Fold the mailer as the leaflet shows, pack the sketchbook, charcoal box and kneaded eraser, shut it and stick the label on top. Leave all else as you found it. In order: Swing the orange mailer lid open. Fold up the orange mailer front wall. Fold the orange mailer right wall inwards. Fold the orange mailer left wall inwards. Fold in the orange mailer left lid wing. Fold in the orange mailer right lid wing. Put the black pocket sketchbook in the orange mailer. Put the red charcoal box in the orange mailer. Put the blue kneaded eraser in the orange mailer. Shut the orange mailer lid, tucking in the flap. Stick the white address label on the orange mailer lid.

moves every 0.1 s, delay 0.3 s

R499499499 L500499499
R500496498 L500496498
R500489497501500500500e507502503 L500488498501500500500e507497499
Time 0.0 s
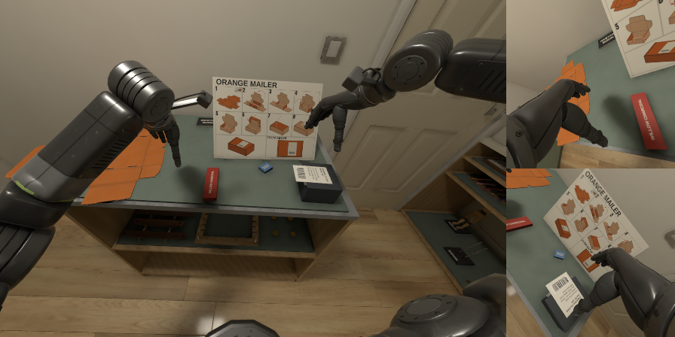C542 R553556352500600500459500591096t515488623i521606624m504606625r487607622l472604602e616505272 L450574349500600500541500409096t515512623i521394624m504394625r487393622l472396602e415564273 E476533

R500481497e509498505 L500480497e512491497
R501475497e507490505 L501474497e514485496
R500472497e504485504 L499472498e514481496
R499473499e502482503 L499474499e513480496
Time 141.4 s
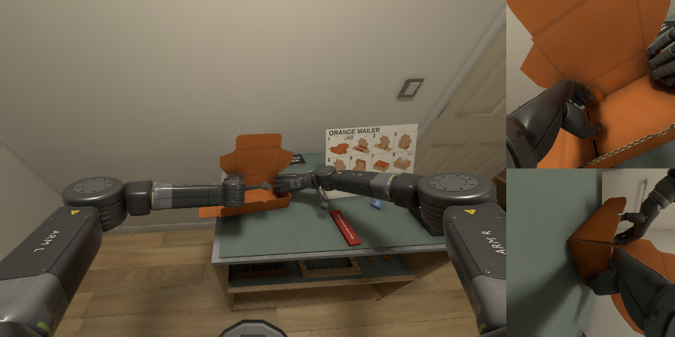C539 R533638385479569569404500472004t514545623i521564623m504563625r488562621l472566609e597563303 L487631371506596527515526405051t515486624i521420625m504421625r488419622l472417609e418570307 E500538

L479483488501513499500
L487487480499514498500
L495491472496515497500e473486482
L499492468495515496500e478486483
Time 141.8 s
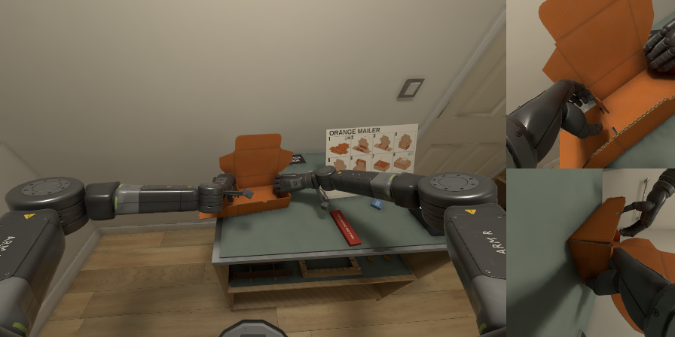C539 R534638385480569570404500472004t514545623i521564623m504563625r488562621l472566609e598563303 L478624364511595530496530405052t515486624i521420625m504419625r488419622l472417609e400564299 E500538

L500495470495515497500
L500510484496511499500
L500522499498507501500t500501500
L499518513500503501500
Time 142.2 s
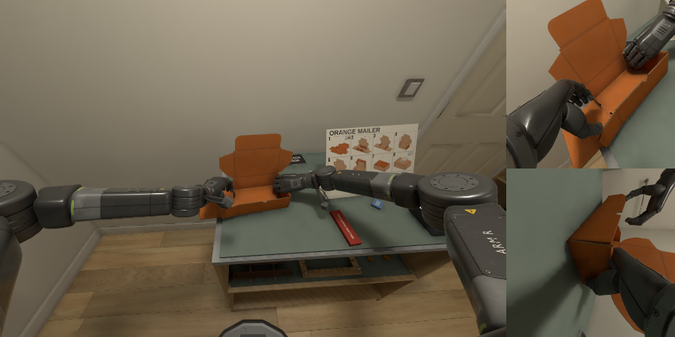C539 R533638385480569569404500472004t514545623i521564623m504563625r488563621l472566609e598563303 L477620351521595521476526406051t515486624i521420625m504419625r488419622l472417609e389559292 E500538

L499506521500501500500
L501500524498502499500
L504499524497504499500t499499500e512486512
L509499522496506499500
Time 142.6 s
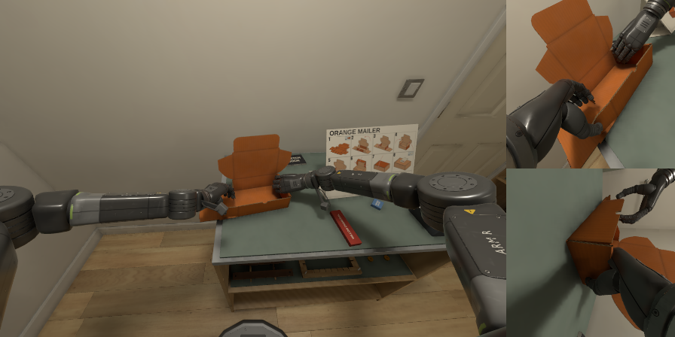C539 R533638385480569569404500472004t514545623i521564623m504563625r488563621l472566609e598563303 L477627355522596518469524408053t516488624i521420625m504419625r488419622l472417609e390561292 E500538

L513499520495506498500t499498500
L516500518494507498500
L518502515494507499500t500497500
L521502510494507499500i499502500m500496501
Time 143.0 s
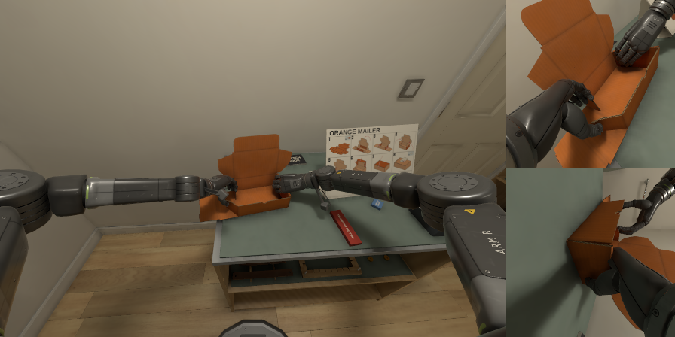C539 R533638385480569570404500472004t514545623i521564623m504563625r488563621l472566609e598563303 L480626363526596510462519409053t515488624i522420625m504422625r488419622l472417609e397555299 E500538

L523502504493507499500t500498500i499500500m500494502e531480515
L522502502493507499500t501495500i500499500m500503500r500504500l500505500e527489512
L522502498492507499500t502490500i500502500m500503500r500499500l500499500e516508508
L521502492493506499500t502491499e507514504
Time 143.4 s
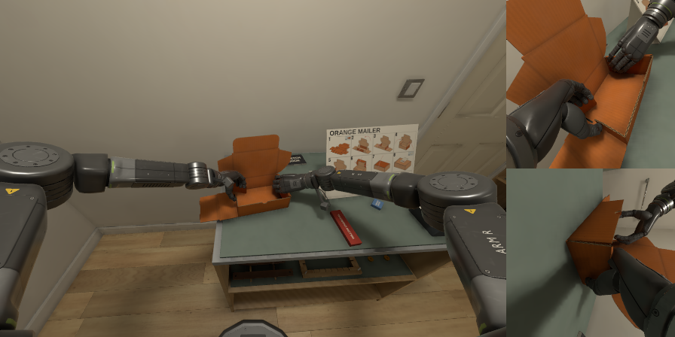C539 R533638385480569570404500472004t514545623i521564623m504563625r488563621l472566609e598562303 L487627367528596500454513412053t514487624i521419625m504420625r488420622l472417609e407547304 E500538

L519503487495504499500t501496500i500503500e506509503
L506499494500499499500t500501500i500502500m500499500e500500500
L489493505506494499500t500504500e489495495
L479488508509491498500m500498500e477502490
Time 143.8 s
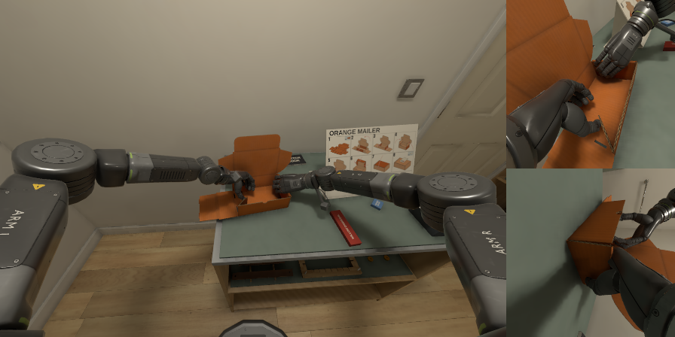C539 R533638385480569569404500472004t514545623i521564623m504563625r488563621l472566609e598563303 L497628364529595487446505416043t515479624i521420626m504422625r488419622l473418609e415548308 E500538

L478485505509491498500t501504500e470512486
L477482503509490498500i500499500
L478481502509489498500
L484485502507492499500t500501500
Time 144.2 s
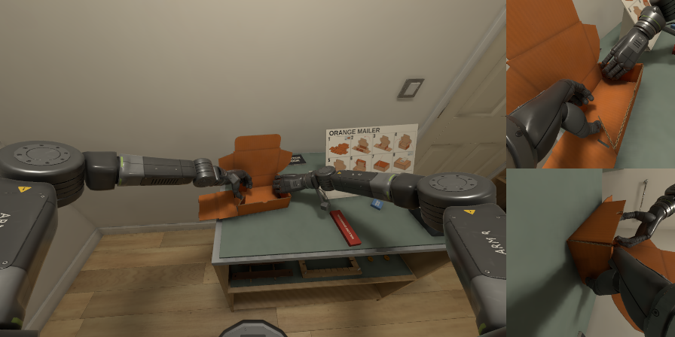C539 R533638385479569569404500472004t514545623i521564623m504563625r488563621l472566609e598563303 L491624367531595500456515411047t515483624i521421626m504420625r488419622l473418609e406550304 E500538

L493493501t500503500i500499500
hold
L501500500500500500500
hold
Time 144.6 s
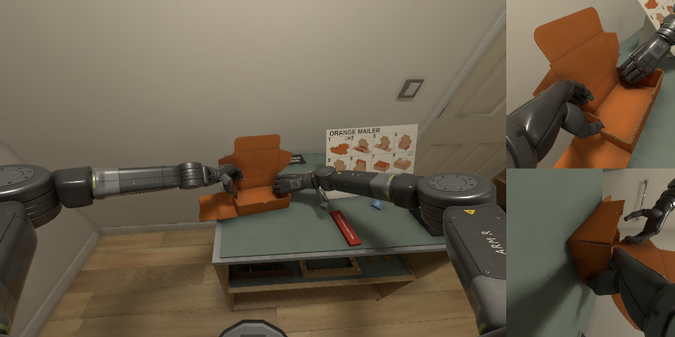C539 R534638385480569569404500472004t514545623i521564623m504563625r488563621l472566609e598563303 L484618368532594513466524409050t515485624i521420626m504420625r488419622l473417609e398555299 E500538

L500500500
hold
L499501499500499500500
R500510498504499498500 L493505489504494501500
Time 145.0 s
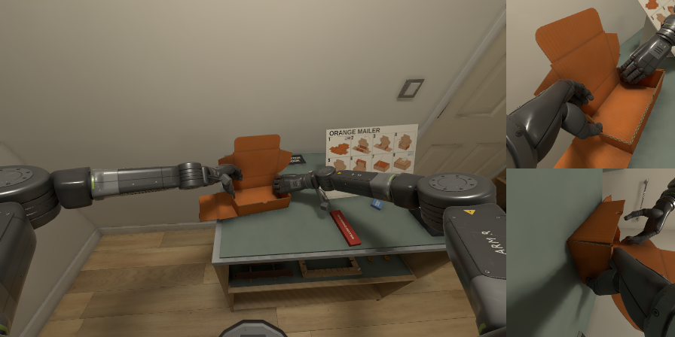C539 R533638385479569569404500472004t514545623i521564623m504563625r488563621l472566609e598563303 L484618368532594513466524409052t515487624i521420625m504420625r488419622l473417609e397555298 E500538

R499510498505499496500 L486509479508488502500
R498510497505499494500 L482509474510485501500
R498510497505499494500 L482509474511485501500e485528481
R499510498505499494500 L482510475511485502500
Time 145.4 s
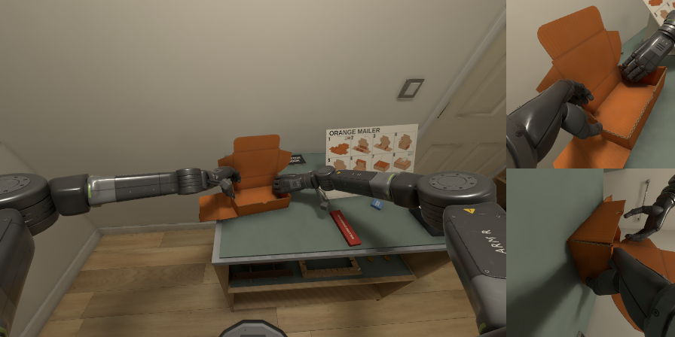C539 R533638385481569570404503472004t514545622i521565623m504563625r488563621l472566609e597562303 L480620364529593521475529408052t515487624i521420625m504420625r488419622l473417609e393563294 E500538

R499510498505499494500 L483511475510485502500
L483512475510485501500
L483513475511485501500
L483513475511485502500e504524491
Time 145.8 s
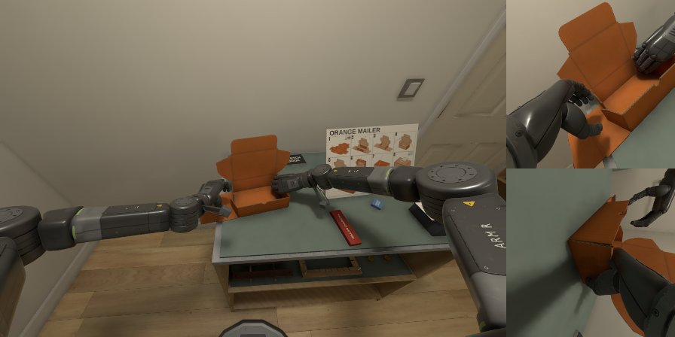C539 R533638385488568572405513471004t514545622i521565623m504563625r488562621l472566609e595557305 L472624353520589542495543410052t515487624i521420625m504420625r488419622l473417609e388574287 E500538

L484514475510484502500
L484516477510484502500
L485518478510485502500
L487522481510485502500
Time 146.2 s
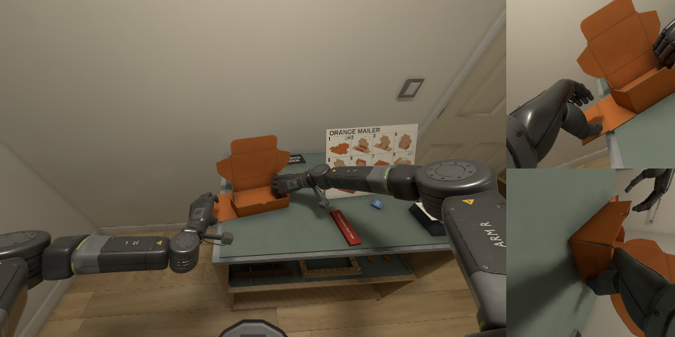C539 R533638385488568572405514471004t514545623i521565623m504563625r488562621l472566609e595557305 L465629344509582557512556418052t515487624i521420625m504420625r488419622l473417609e388583283 E500538

L490523485510485502500e519528496
L494516491506490501500
L499506497
hold
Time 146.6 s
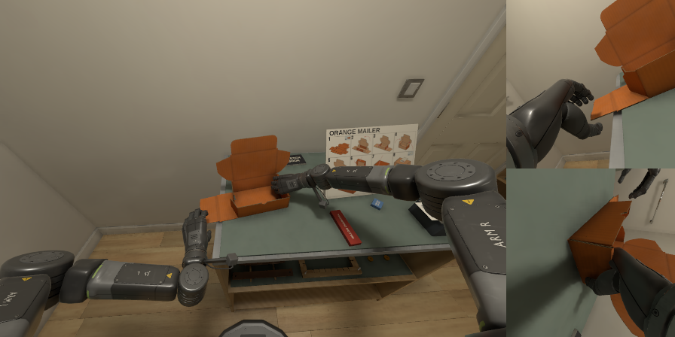C539 R533638385488568572405514472004t514545623i521565623m504563625r488562621l472566609e595557305 L457638335490570570530569434052t515487624i521420625m504420625r488419622l473417609e395598279 E500538

L500500501500500501500
hold
hold
hold
